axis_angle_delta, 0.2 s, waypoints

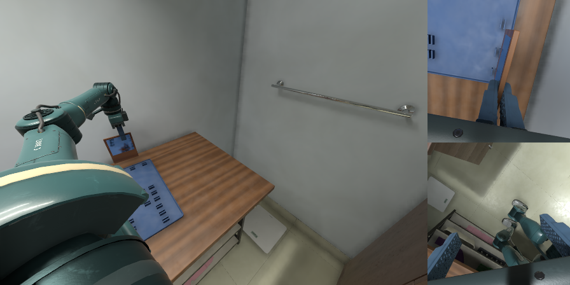R 370 -278 372, -1 -1 -100, -76 -65 1, 110. L 291 765 197, 0 0 -100, 27 96 0, 6. Base. Head 40 34. Camera 97 57 573, 63 53 -56, 64 -77 0

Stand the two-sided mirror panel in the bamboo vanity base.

right position: 0.0 0.0 0.0
left position: -4.9 1.9 2.1; rotation: 0.00 0.01 -1.00 2.2; gripper: 0.0
base: 0.0 0.0 0.0
